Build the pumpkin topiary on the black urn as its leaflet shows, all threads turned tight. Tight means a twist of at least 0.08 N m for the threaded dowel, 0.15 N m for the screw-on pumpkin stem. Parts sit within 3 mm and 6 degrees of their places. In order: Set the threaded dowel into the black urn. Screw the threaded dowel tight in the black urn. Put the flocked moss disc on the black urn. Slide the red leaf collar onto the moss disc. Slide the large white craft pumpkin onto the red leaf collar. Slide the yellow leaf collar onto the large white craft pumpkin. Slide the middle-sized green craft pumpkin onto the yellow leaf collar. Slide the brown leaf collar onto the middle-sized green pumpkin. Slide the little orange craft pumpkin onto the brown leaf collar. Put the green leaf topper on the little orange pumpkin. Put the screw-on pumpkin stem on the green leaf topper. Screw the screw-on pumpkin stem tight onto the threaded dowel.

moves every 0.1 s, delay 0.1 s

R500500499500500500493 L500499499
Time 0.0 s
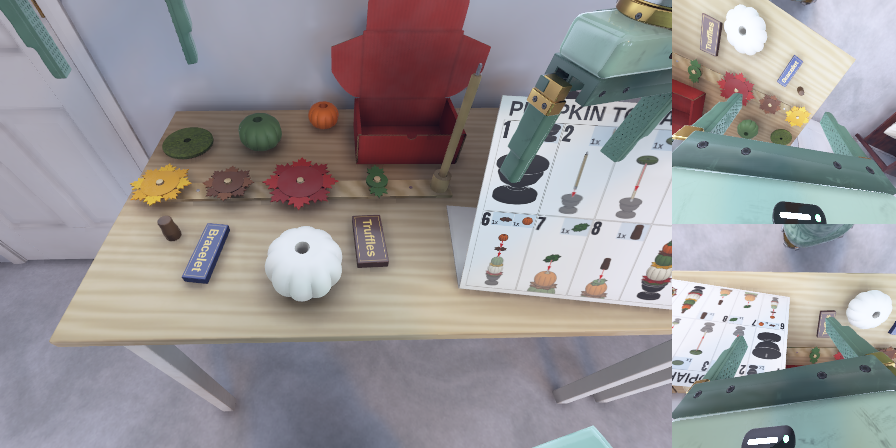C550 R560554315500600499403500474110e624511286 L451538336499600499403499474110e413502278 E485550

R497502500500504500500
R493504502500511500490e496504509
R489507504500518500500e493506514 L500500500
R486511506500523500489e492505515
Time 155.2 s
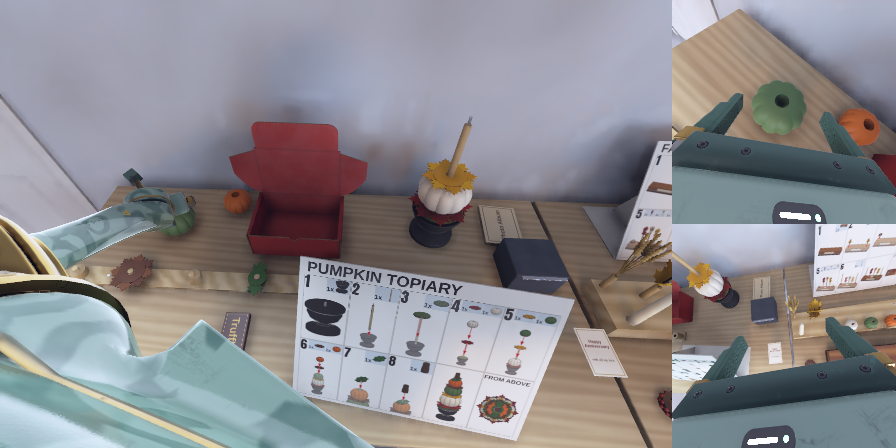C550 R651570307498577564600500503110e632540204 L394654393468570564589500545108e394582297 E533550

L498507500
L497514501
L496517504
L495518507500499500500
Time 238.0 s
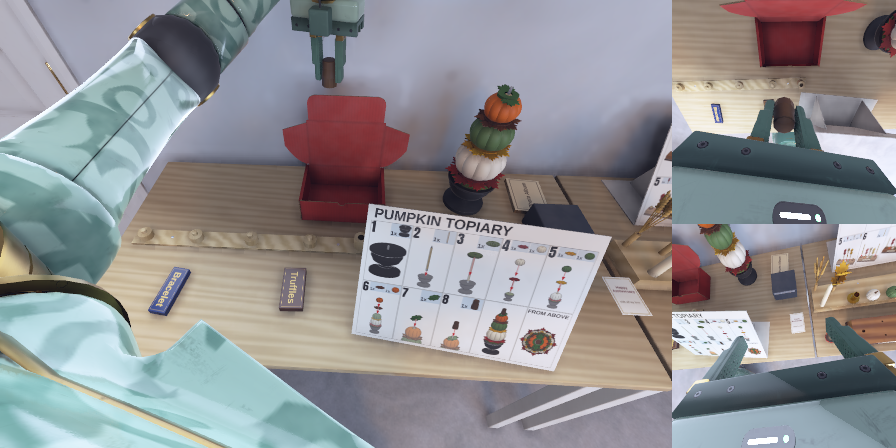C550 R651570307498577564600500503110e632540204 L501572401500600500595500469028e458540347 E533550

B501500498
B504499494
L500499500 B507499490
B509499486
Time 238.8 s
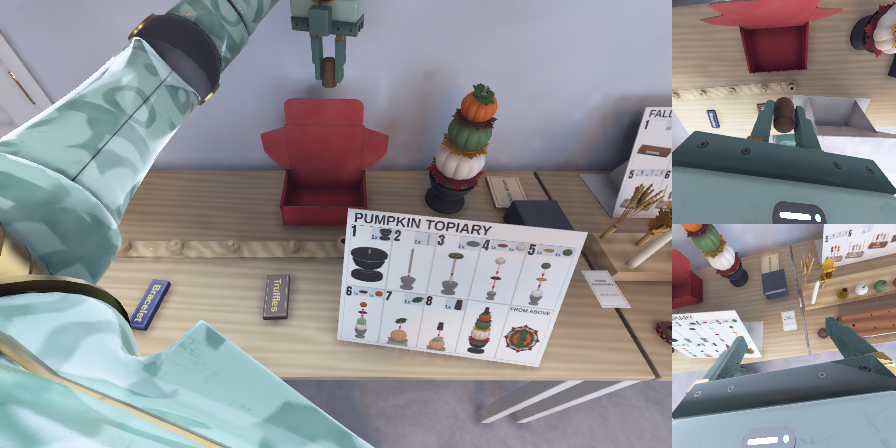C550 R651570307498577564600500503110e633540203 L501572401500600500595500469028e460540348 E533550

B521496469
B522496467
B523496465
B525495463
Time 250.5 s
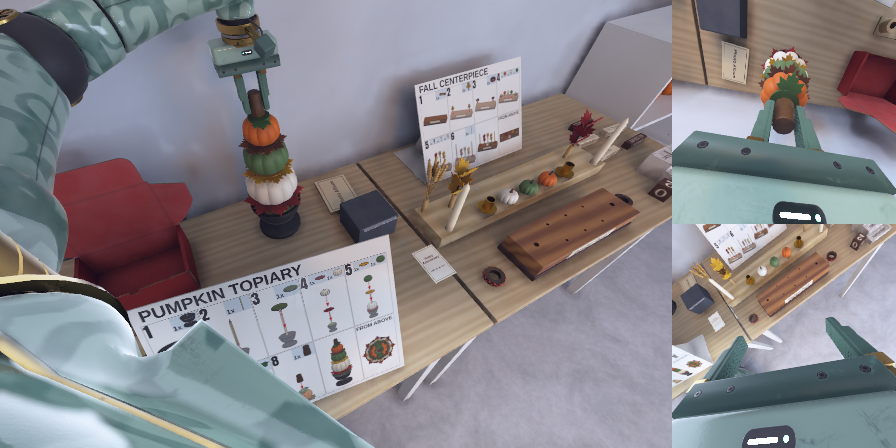C550 R651570307498577564600500503110e632540204 L464587401500600500405500468028e423538341 E533550

L501499500501556500500
L501499500501556500500
L501499500501556501500
L501499500501557501500
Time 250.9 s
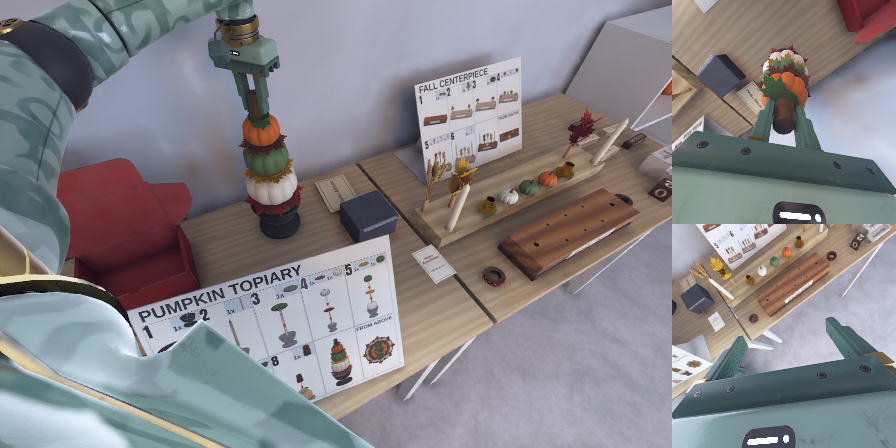C550 R651570307498577564600500503110e632540204 L464587401501600500413501550028e423540341 E533550

L501499500501556500500
L501499500501556500500
L501499500501557501500
L501499500501557501500
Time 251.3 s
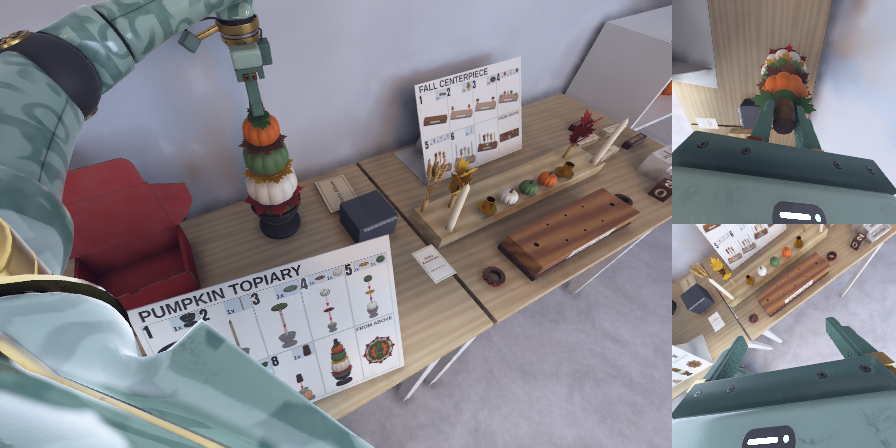C550 R651570307498577564600500503110e632540204 L464587401501600499481501598028e424543341 E533550

L501499500501556500500
L501499500501556500500
L501499500501556500500
L500499500501556500500
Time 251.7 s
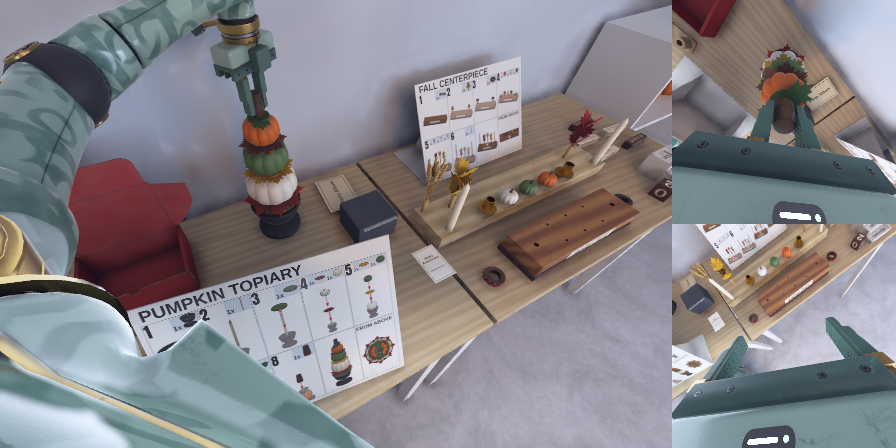C550 R651570307498577564600500503110e632540204 L464587401500600499569501572028e425546342 E533550

L500499500501557500500
L501499500501557500500
L500499499501556500500
L500499499501555500500
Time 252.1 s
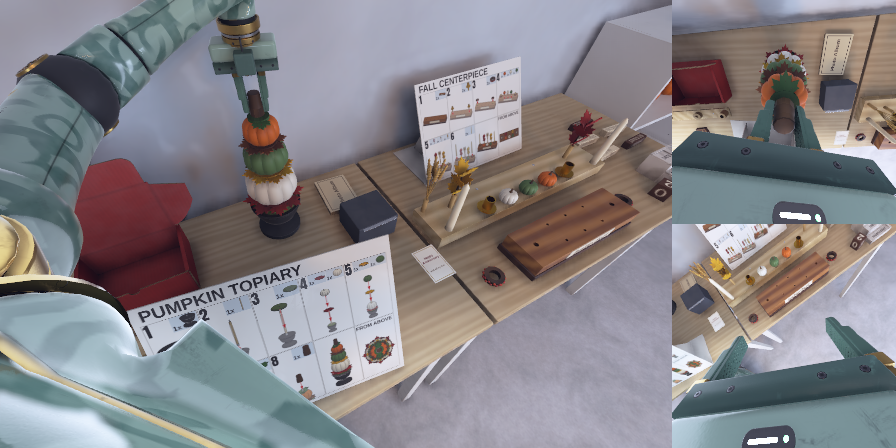C550 R651570307498577564600500503110e632540204 L464587401499600499600501495028e426549342 E533550

L500499500501555500500
L500499500501556501500
L500499500501553501500
L500499500500532500500
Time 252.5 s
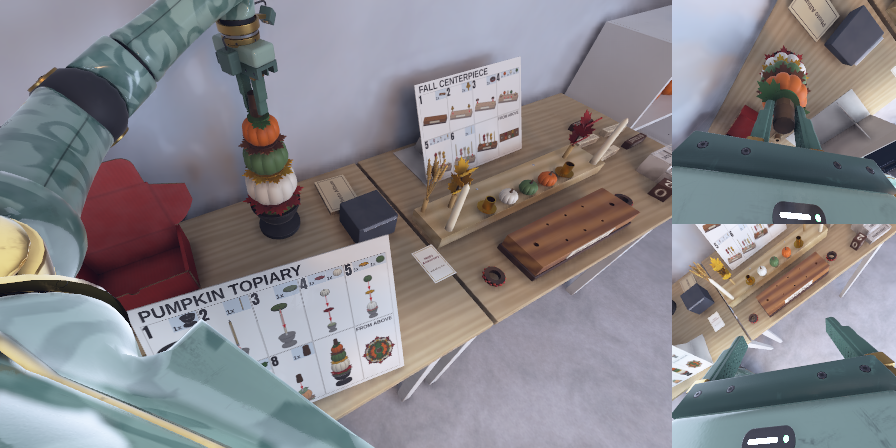C550 R651570307498577564600500503110e632540204 L464587401500600500570500429028e427552342 E533550

L500499500500511500500
hold
hold
L500499499500476500510
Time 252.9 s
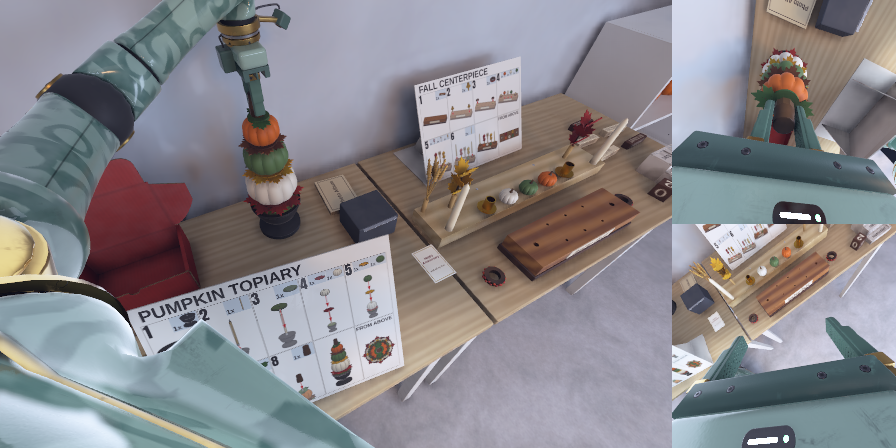C550 R651570307498577564600500503110e632540204 L464587401500600500547500412028e428553342 E533550

L499499499500451500500
L499499499500442499500
L500499499500442499500
L500500499500442499500
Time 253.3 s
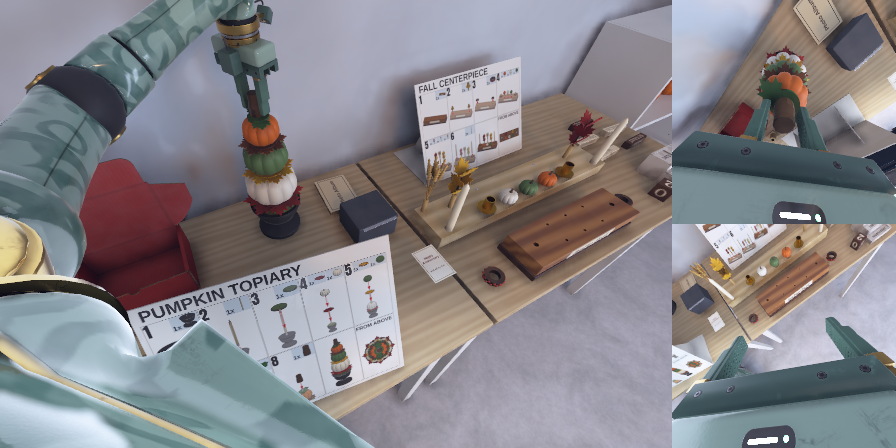C550 R651570307498577564600500503110e632540204 L464587401500600500593500462038e426550342 E533550

L499500500499443499500
L500499500499443499500
L500499499500442500500
L500499499500442500500
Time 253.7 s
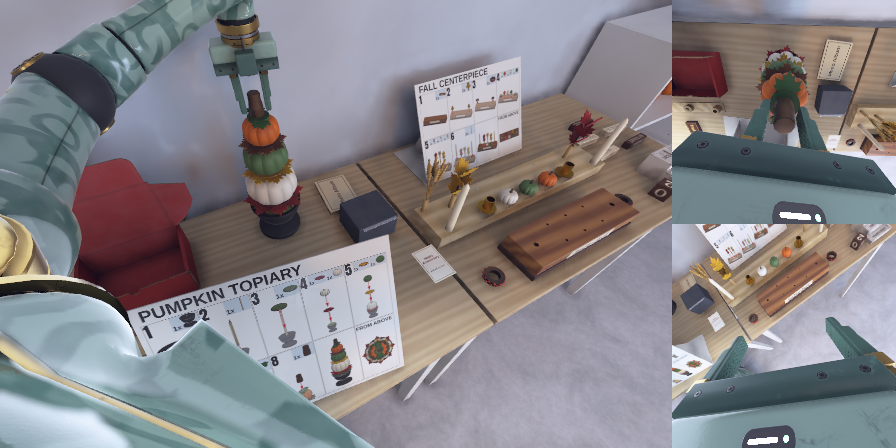C550 R651570307498577564600500503110e632540204 L463587401500600500593500537038e425547342 E533550

L500499500499442499500
L499500500499442499500
L499500499500442499500
L500500499500443500500
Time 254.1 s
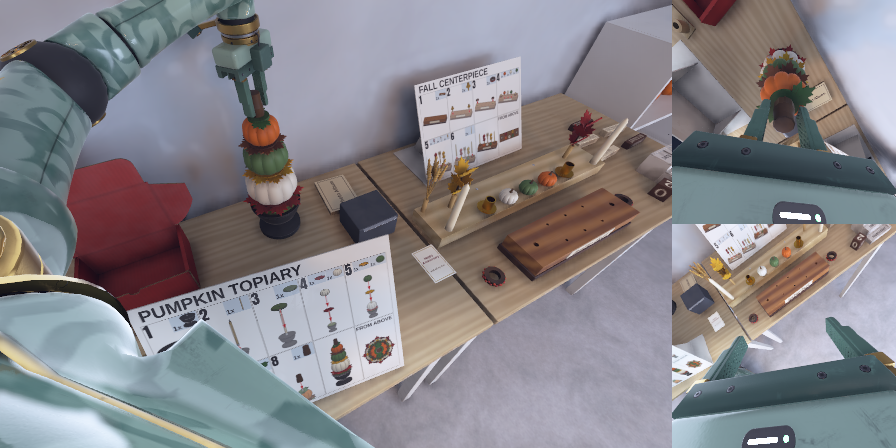C550 R651570307498577564600500503110e632540204 L463587401500600500531500595038e424544342 E533550

L500499499499443500500
L501499500499442499500
L500500500500442499500
L499500500500442499500
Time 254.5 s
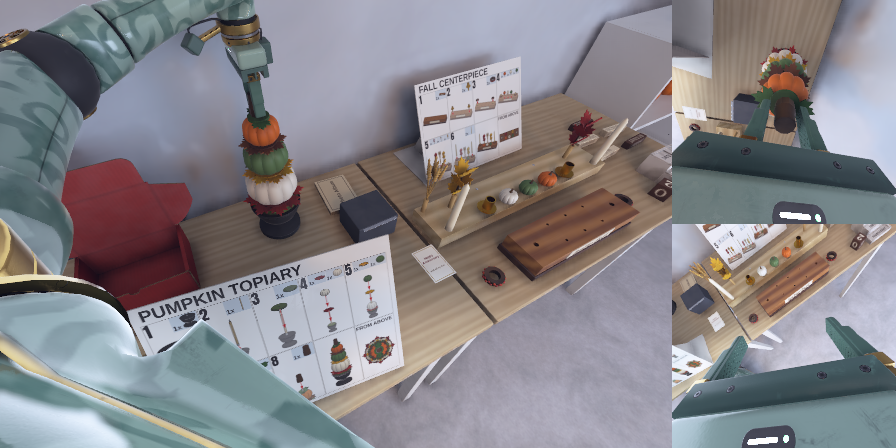C550 R651570307498577564600500503110e632540204 L464587401500600500447500585038e423542341 E533550

L499499499499442499500
L500499499499442499500
L500500499499443500500
L500500500499443500500e500490500
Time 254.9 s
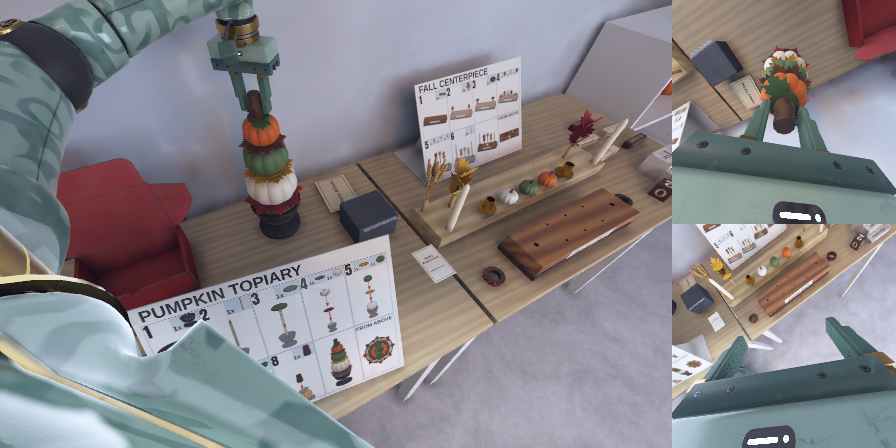C550 R651570307498577564600500503110e632540204 L463587401500600500401500512038e423539341 E533550

L500499500500442499500
L500499499500442499500
L500499499500446499479
L500499500500467500500
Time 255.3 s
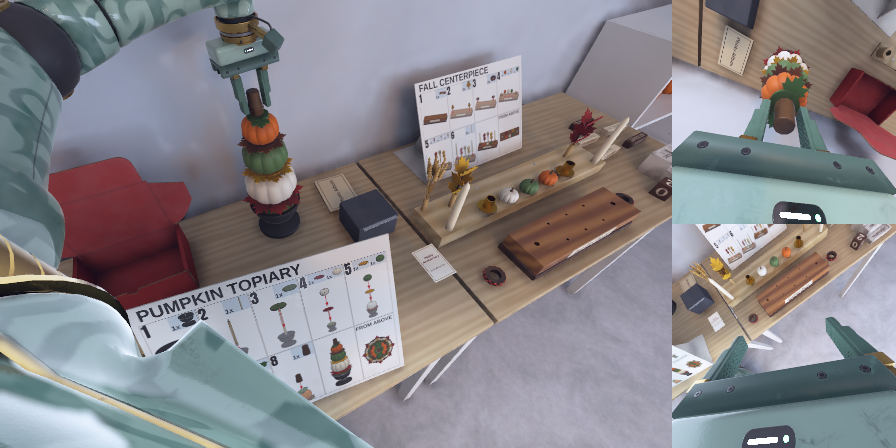C550 R651569307498577564600500503110e632540204 L463586401500600500427500432038e422535341 E533550

L500499500500488500500
hold
hold
hold
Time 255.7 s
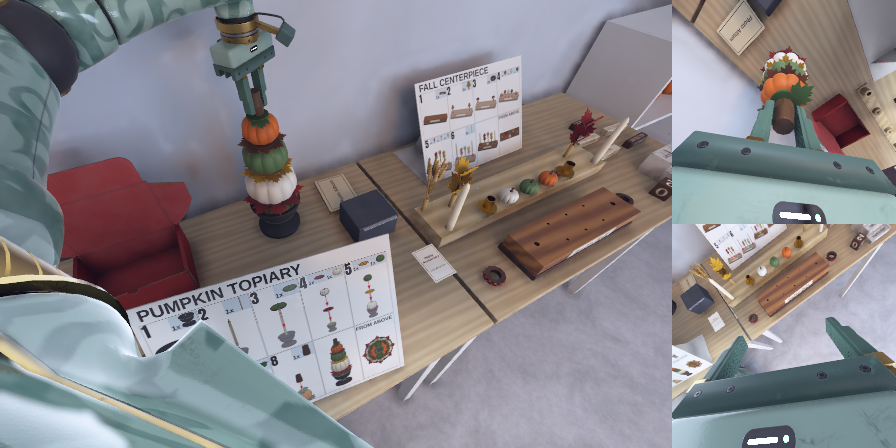C550 R651569307498577564600500503110e632540204 L463586401500600500451500413028e422534341 E533550

L499499499500525500500
L499499499500549500500
L499499500501557500500
L500499500501557501500
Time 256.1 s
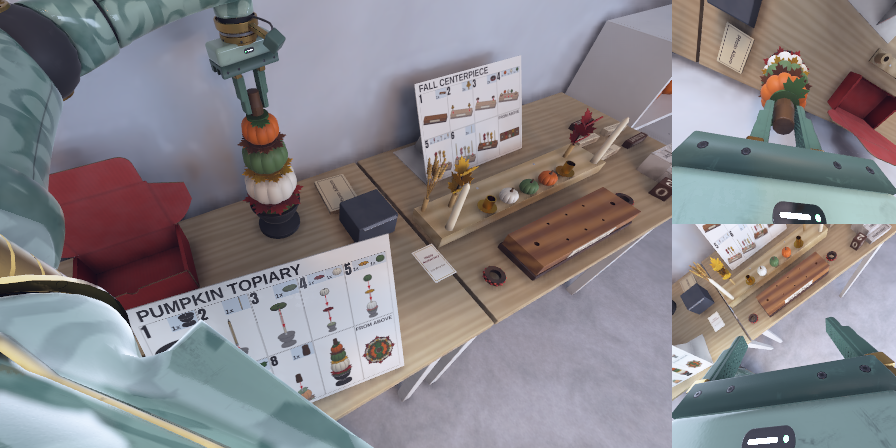C550 R651569307498577564600500503110e632540204 L463586401501600500417500445028e422536341 E533550

L500499500501558501500
L500499500501558501500
L500499500501557501500
L500499500501557501500
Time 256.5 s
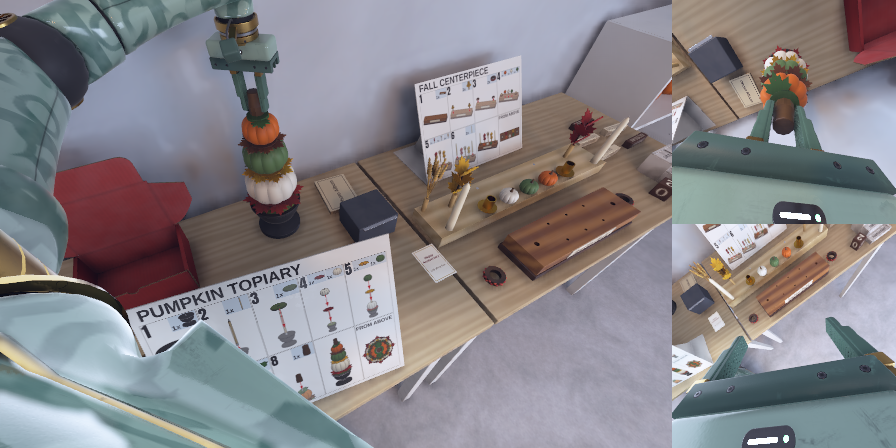C550 R651569307498577564600500503110e632540204 L463586401500600500404500528028e422538341 E533550

L500499500500558501500
L500499500500558501500
L500499499501557500500
L500499499501557500500
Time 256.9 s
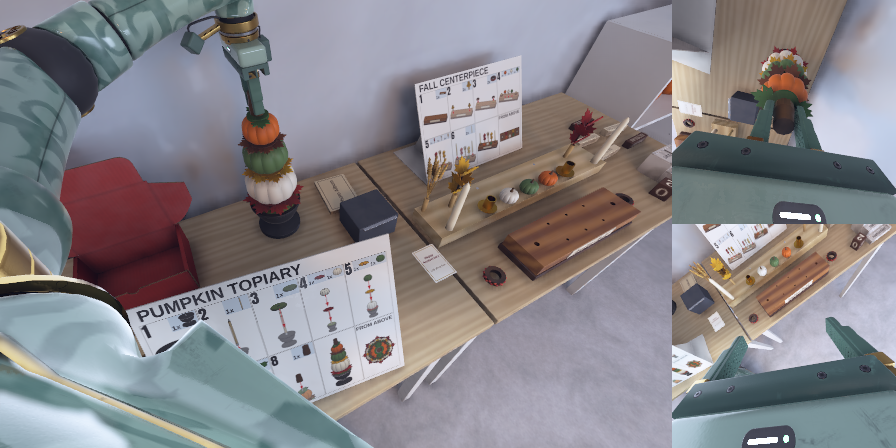C550 R651569307498577564600500503110e632540204 L463586401500600499460501592028e423541341 E533550

L500499500501558500500e501502500
L500499499501558501500
L500499499501558501500
L501499499501558500500
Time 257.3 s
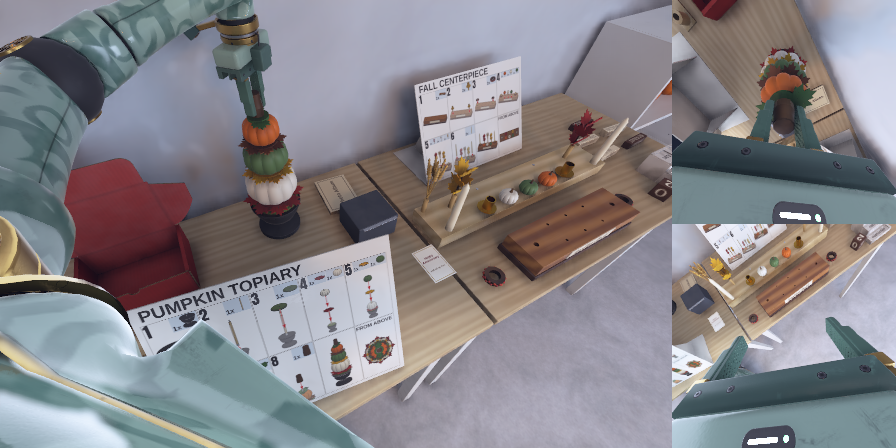C550 R651570307498577564600500503110e632540204 L463587401500600499554501584028e424544341 E533550

L501499499501558500500
L500499499501557500500
L500499499501558500500
L500499499501558500500
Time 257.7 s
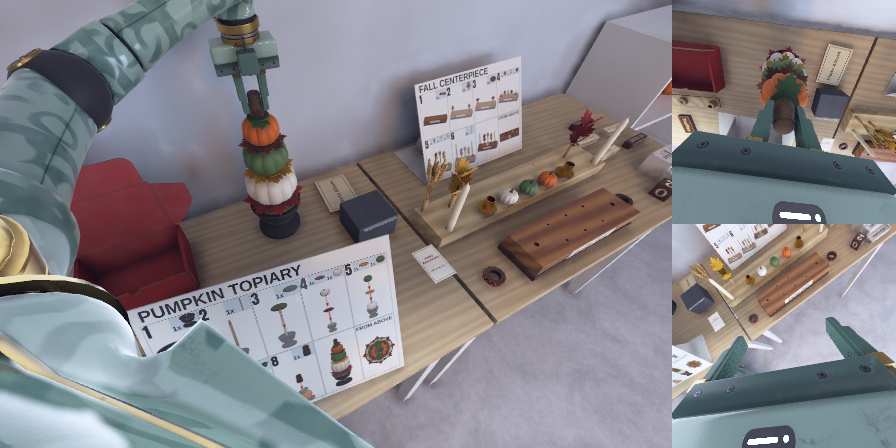C550 R651570307498577564600500503110e632540204 L463587401500600500597500523028e425547341 E533550

L500499499500557501500
L500499499500557501500
L499499499501557501500
L499499499501553500500
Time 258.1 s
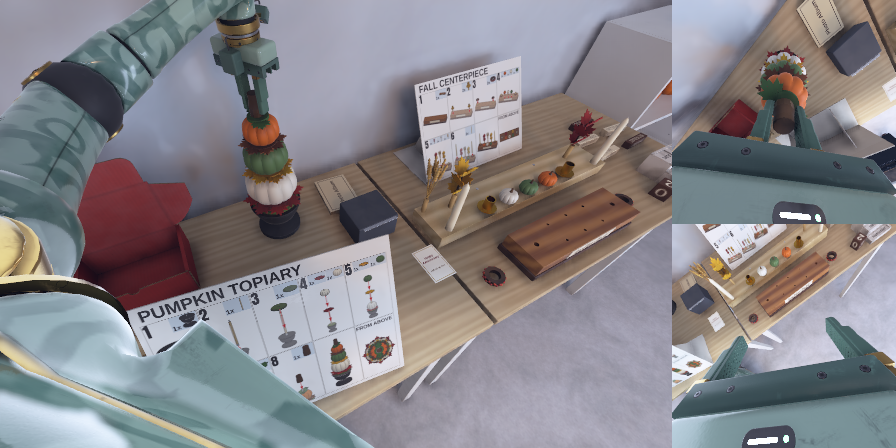C550 R651570307498577564600500503110e632540204 L464587401500600500580500441028e426550342 E533550

L499499499500533500500
L499499499500512501500
hold
hold
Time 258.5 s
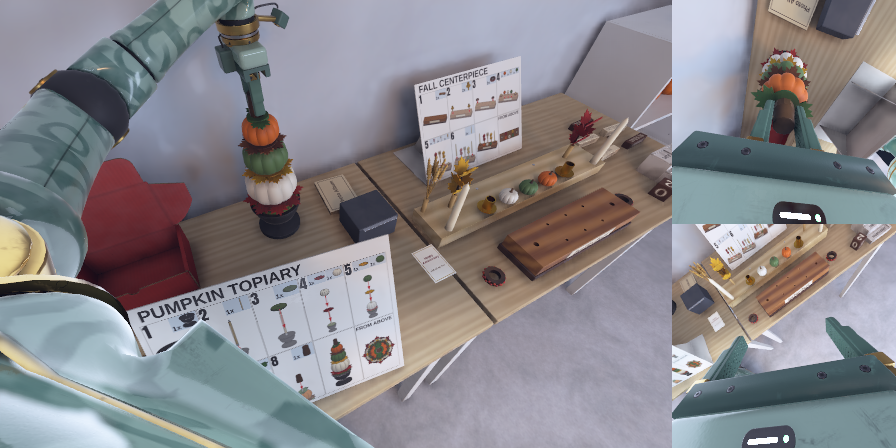C550 R651570307498577564600500503110e632540204 L464587401500600500550500413028e427552342 E533550

L499499499500475500510
L499499499500451499500
L499499499500443499500
L499500499500442499500
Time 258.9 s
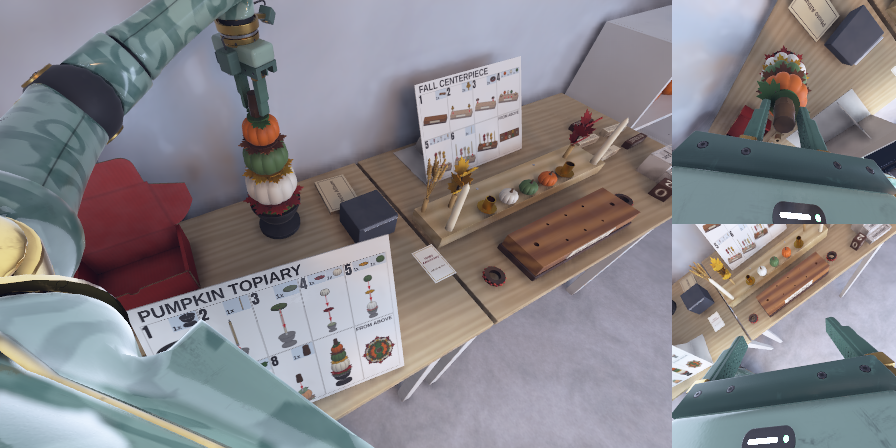C550 R651570307498577564600500503110e632540204 L463587401500600500589500455038e425550342 E533550

L500499500500442500500
L500499500499442500500
L500499499499442499500
L500500499500442499500
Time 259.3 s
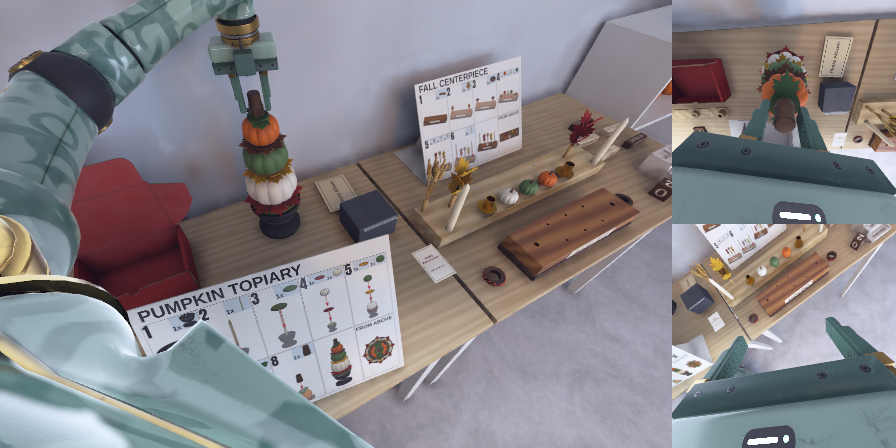C550 R651570307498577564600500503110e632540204 L463587401500600500595501530038e425547342 E533550

L500500499500443499500
L500500499499442499500
L500499500499442500500
L500499500499442500500
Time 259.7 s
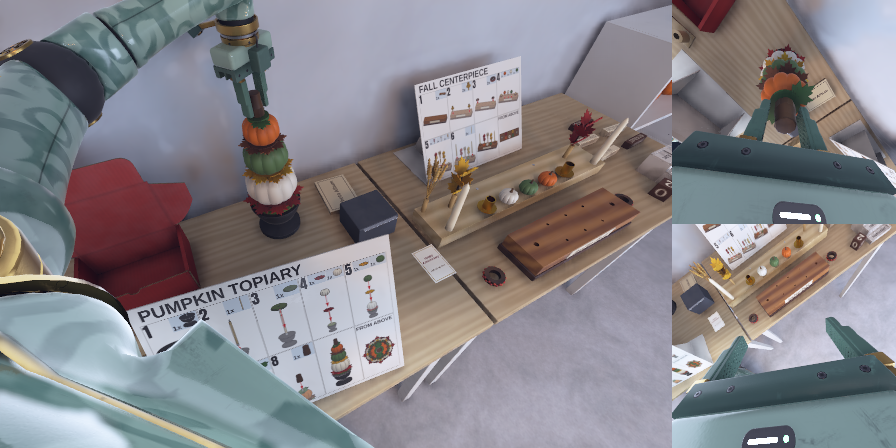C550 R651570307498577564600500503110e632540204 L463587401500600500527500596038e423544341 E533550

L500499499500442499500
L499499499500442499500
L499500499499443500500
L500500500499443499500
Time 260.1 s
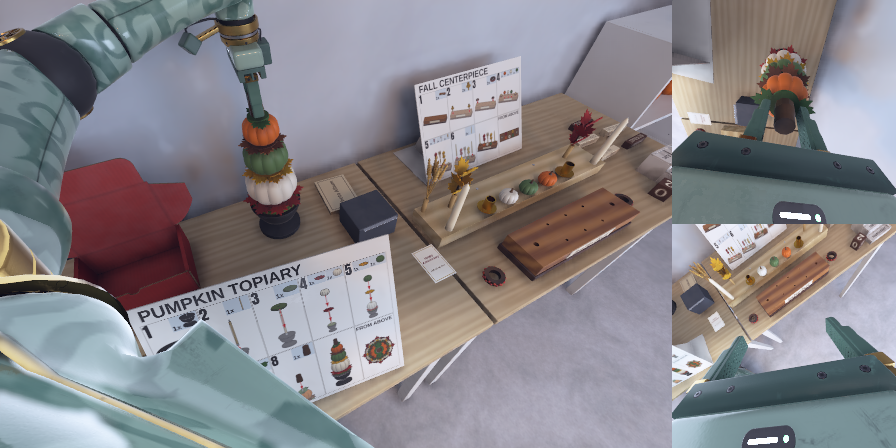C550 R651570307498577564600500503110e632540204 L463587401500600500453500588038e423542341 E533550

L500500500500442499500
L500499500500442500500
L500499499499443500500
L500500499499442499500
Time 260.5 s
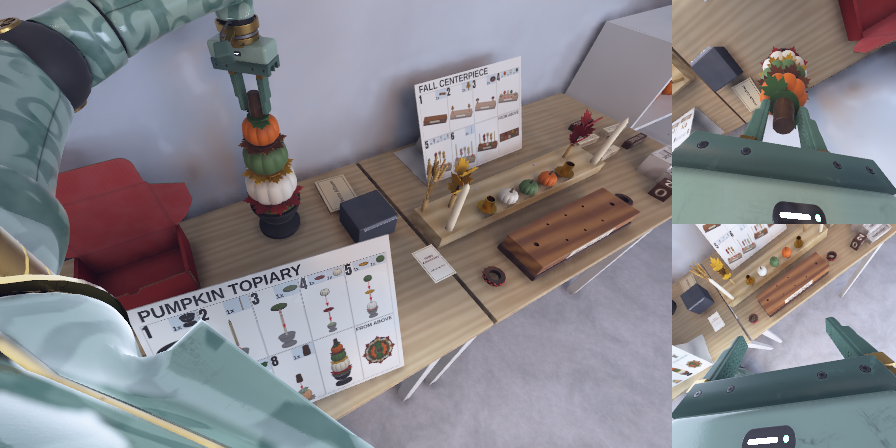C550 R651570307498577564600500503110e632540204 L463587401500600500402500520038e422539341 E533550

L500500500500442499500
L500499500500442499500
L500499499500442499500
L500500499499446499479e499491499
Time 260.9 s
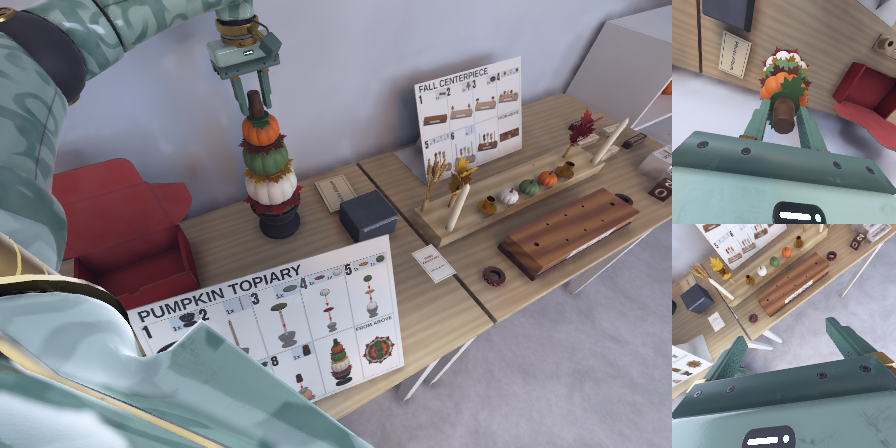C550 R651570307498577564600500503110e632540204 L463587401500600500430500429038e422537341 E533550

L500499500499467500500
L499499500500489500500
L499499499
hold
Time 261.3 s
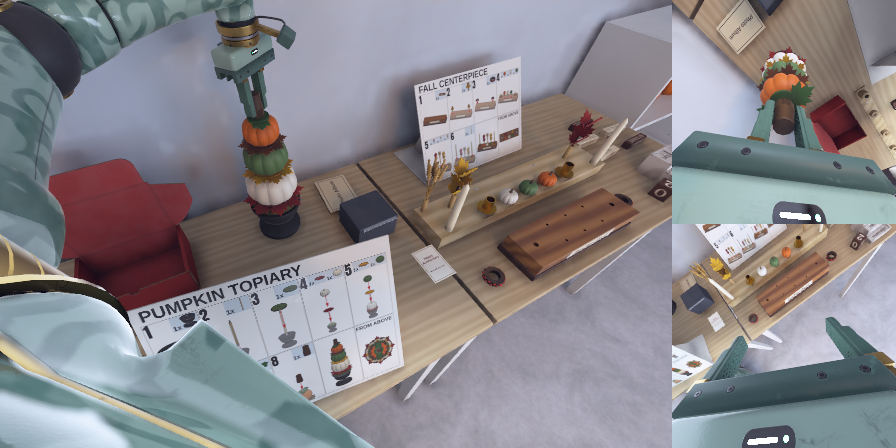C550 R651571307498577564600500503110e632540204 L463588401500600500454500411028e422535341 E533550

hold
L500499499500525500500
L500499500501549500500
L500499500501557500500
L500499500501558500500
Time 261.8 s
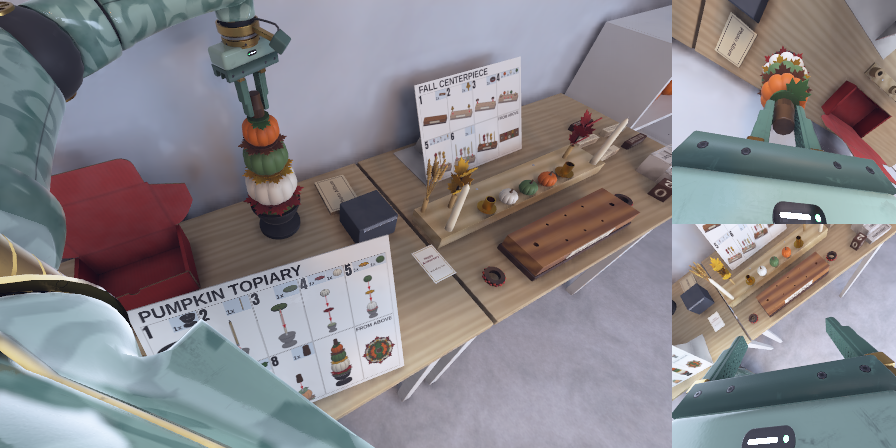C550 R651570307498577564600500503110e632540204 L463588401500600500425500434028e422536341 E533550

L500499500501559501500
L500499500501558501500
L500499500501558500500
L500499500501559501500
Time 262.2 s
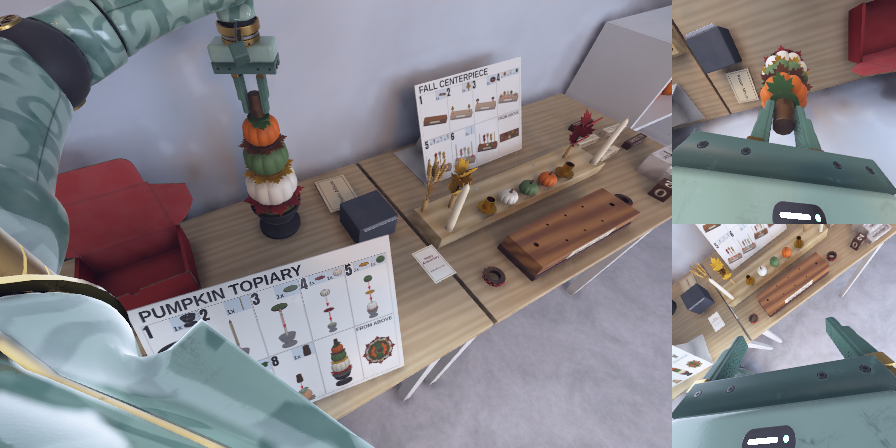C550 R651570307498577564600500503110e632540204 L464588401500600500401500516028e423539341 E533550

L500499500501559501500
L500499500501558501500
L500499500501558501500
L500499500501558501500
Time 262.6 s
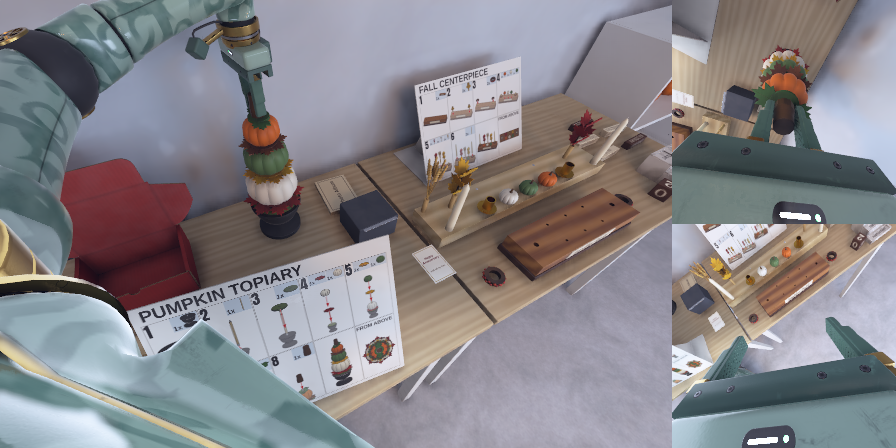C550 R651570307498577564600500503110e632540204 L463588401500600499450501587028e423542341 E533550

L500499500501558501500
L500499499501558500500
L500499499501558500500
L501499499501558500500
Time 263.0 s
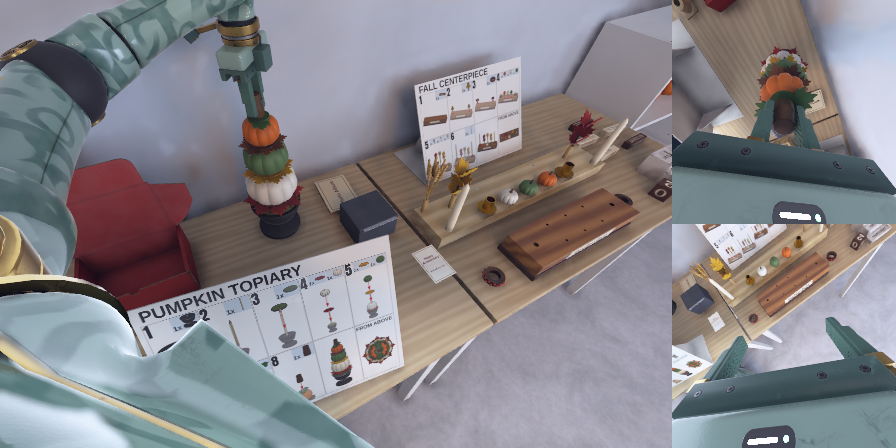C550 R651570307498577564600500503110e632540204 L463588401500600499535501594028e424545341 E533550

L500498499502558500500
L500498499501558500500
L500498499501559500500e500504500
L500498499501558500500
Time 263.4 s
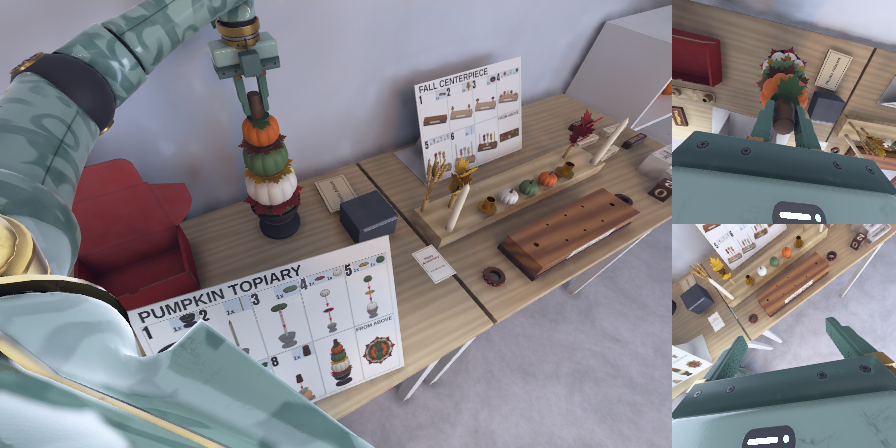C550 R651570307498577564600500503110e632540203 L463588401499600500595501532028e425548341 E533550

L500498499501558500500
L500498499500558501500
L499498499500559501500
L499498499501554501500
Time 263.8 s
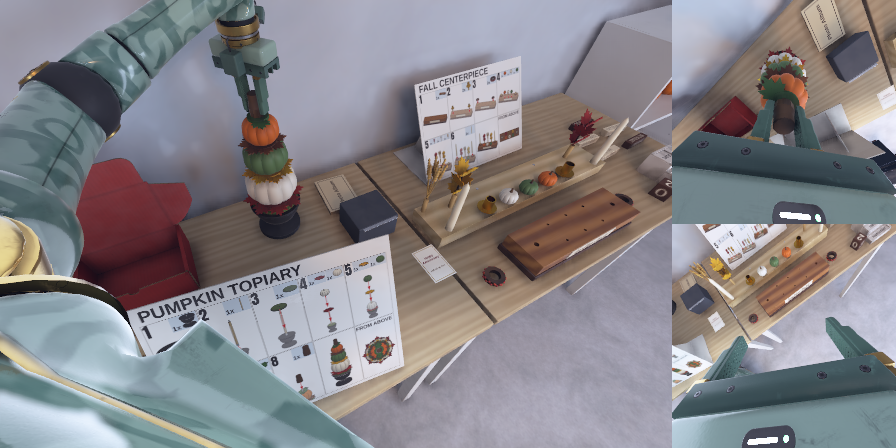C550 R651570307498577564600500503110e632540203 L464588401500600500585500447028e426550341 E533550

L499498499501533500500
L499498499500512500500
hold
hold
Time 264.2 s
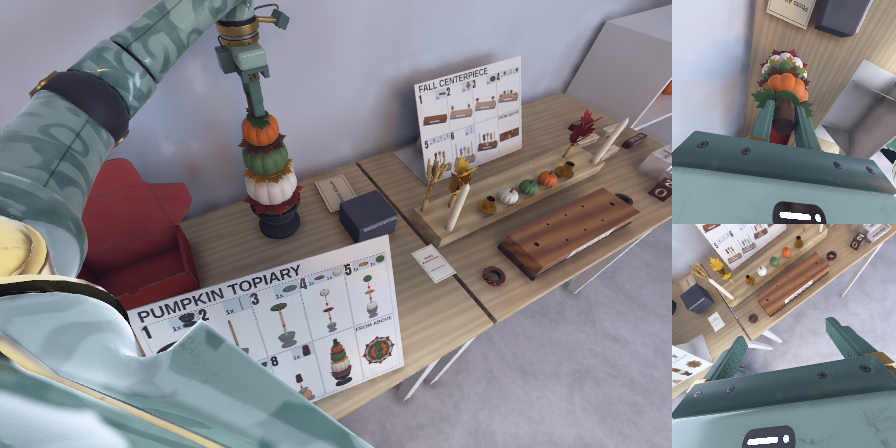C550 R651570307498577564600500503110e632540203 L464588401500600500547500412028e427552341 E533550

L499498499500475500511
L499498499500451500500
L499499498499443500500
L500500499499442499500
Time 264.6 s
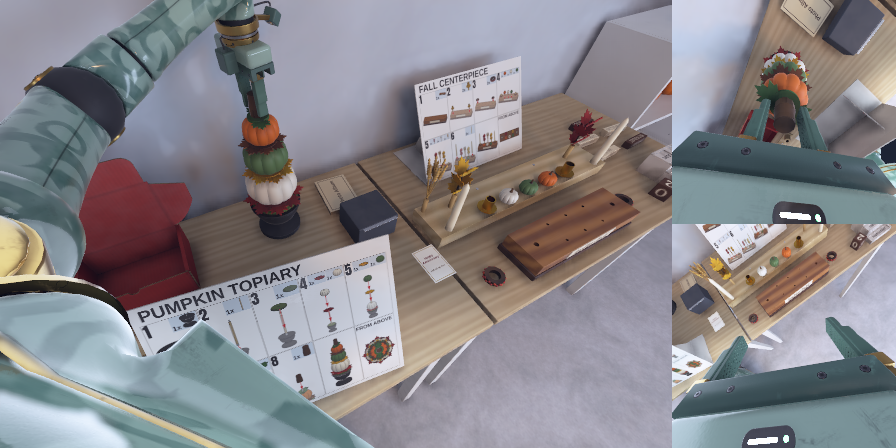C550 R651570307498577564600500503110e632540204 L463587401500600500575500434039e426551342 E533550

L500500500500442499500
L500500499500442500500
L500500499499442500500
L500499500499442499500
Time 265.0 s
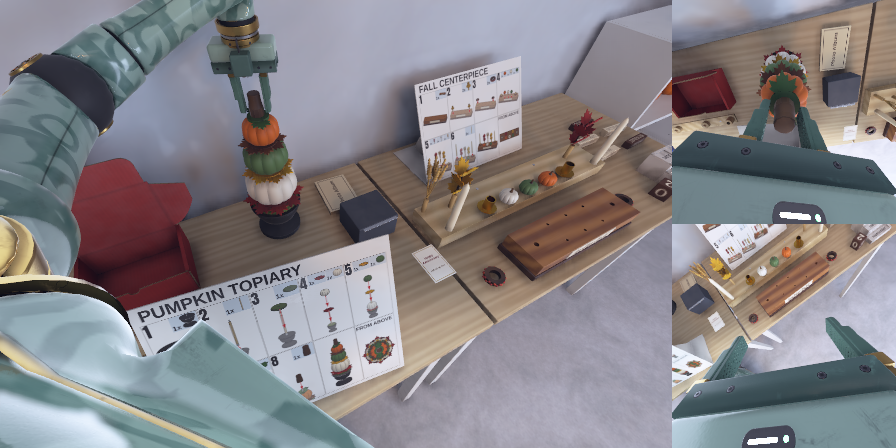C550 R651570307498577564600500503110e632540204 L463587401500600500596500527039e424547342 E533550

L500499500500443499500
L499499499500443500500
L500499499499442500500
L500500499499442499500
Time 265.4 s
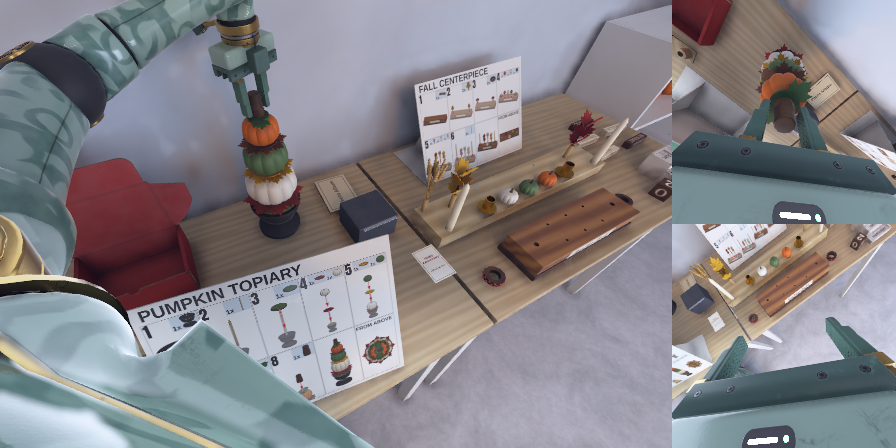C550 R651570307498577564600500503110e632540204 L463587401500600500551500586039e423544341 E533550

L500500500500442499500
L500500500500442499500
L500499499499443499500
L500499499499443499500
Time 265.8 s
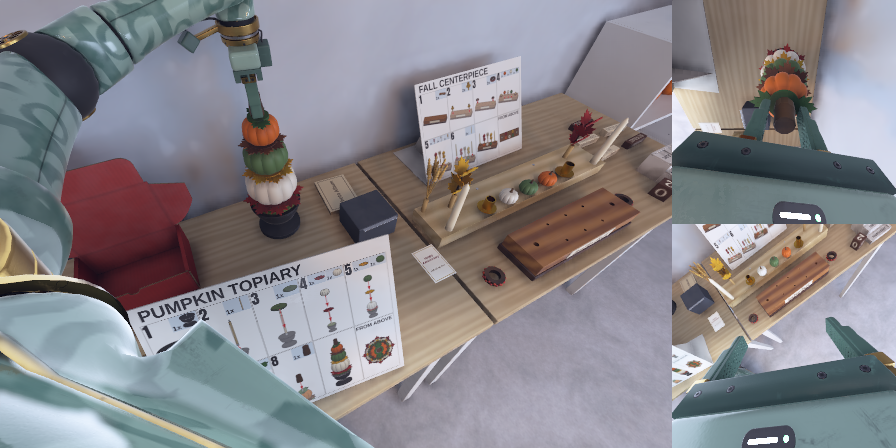C550 R651570307498577564600500503110e632540204 L464588401500600500456500590039e423541341 E533550

L499500500499443500500
L500500500499443500500
L500499499500442499500
L500499499500442499500
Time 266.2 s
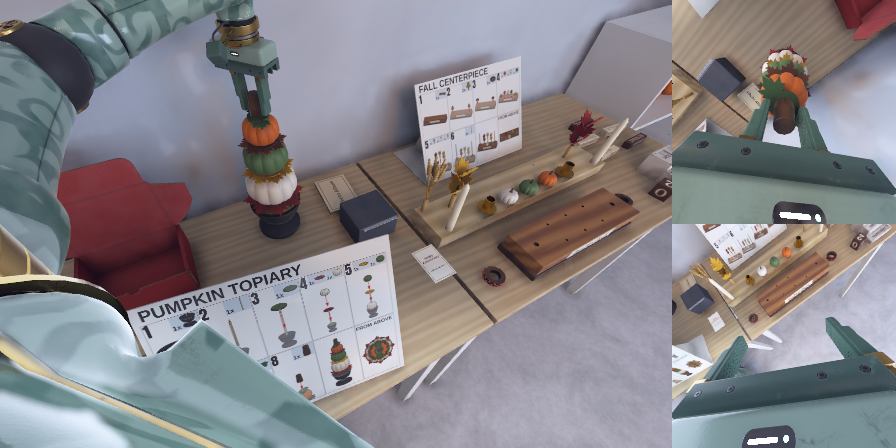C550 R651570307498577564600500503110e632540204 L463587401500600500403500524039e422539341 E533550

L500499499499442499500
L500499500499442499500
L500500500500442500500e499491499
L500500499500445500478
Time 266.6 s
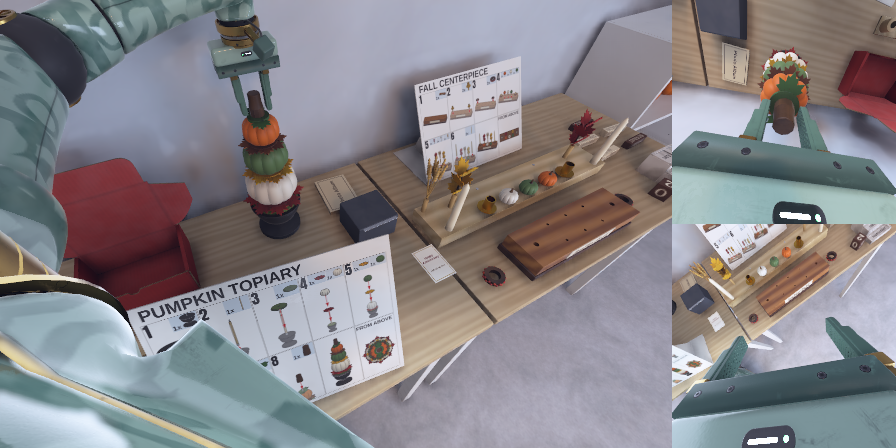C550 R651570307498577564600500503110e632540204 L463587401500600500413500450039e422537341 E533550

L500499499500466499500
hold
L500499499500499500500
L500499499500500500500
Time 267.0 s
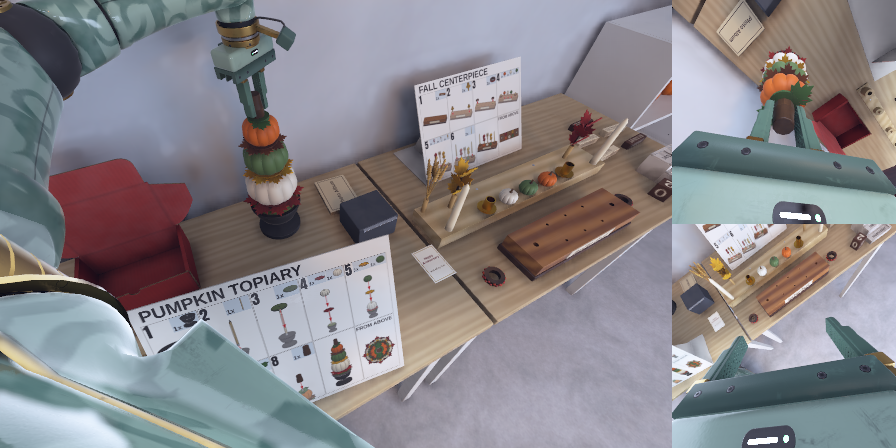C550 R651570307498577564600500503110e632540204 L464588401500600500450500413028e422536341 E533550

hold
hold
L500499500500524500500
L500499500500549500500
L500499500501557500500
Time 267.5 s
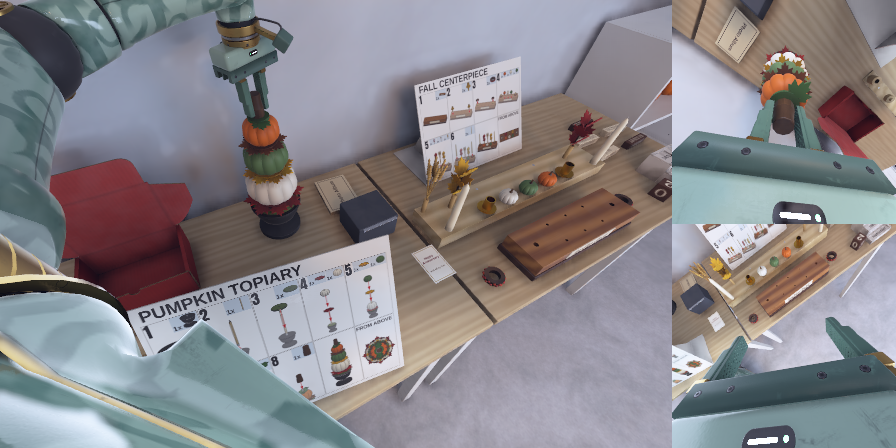C550 R651570307498577564600500503110e632540204 L464588401500600500430500428028e422536341 E533550

L500499500501557501500
L500499500501558501500
L500499500501557500500
L500499500501557500500
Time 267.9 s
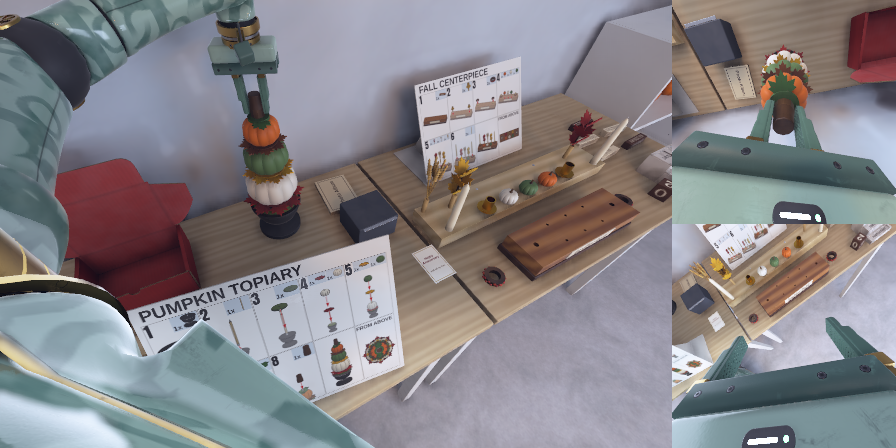C550 R651570307498577564600500503110e632540204 L463588401500600500402500518028e422540341 E533550

L500499500501557501500
L501499500501558501500
L501499500501557501500
L501499500501558501500
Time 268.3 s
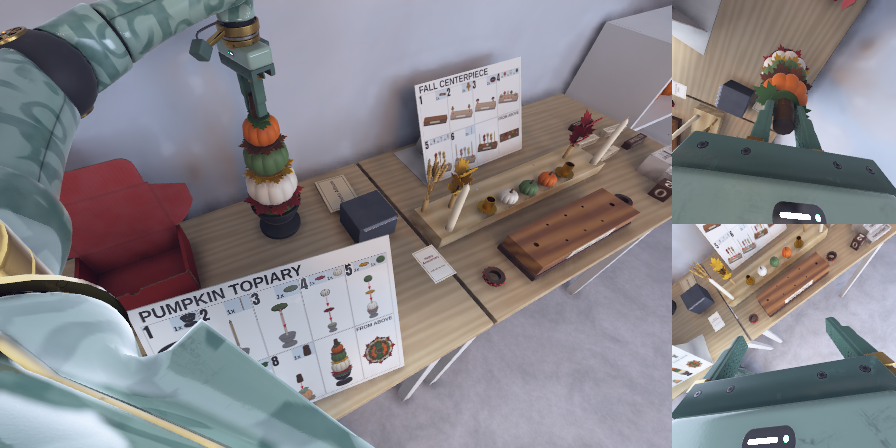C550 R651570307498577564600500503110e632540204 L464588401500600500441500581028e423542341 E533550

L501499500501557500500
L501499500501558500500
L501499499501558501500
L501499499501557501500e501504500
